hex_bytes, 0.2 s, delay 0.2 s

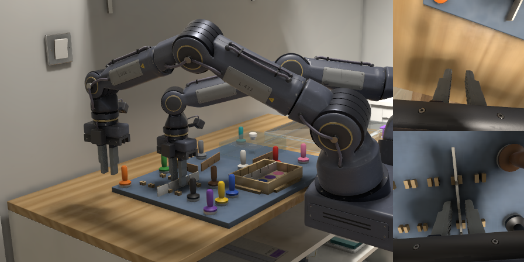R -69 535 1516, 0 100 0, 75 0 -66, 20. L -241 465 1419, 0 100 0, 88 0 -48, 20. Base. Camera 575, -1 25 97, 100 4 0

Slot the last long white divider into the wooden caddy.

800800800800800800FFF800800800800800800D18800800800
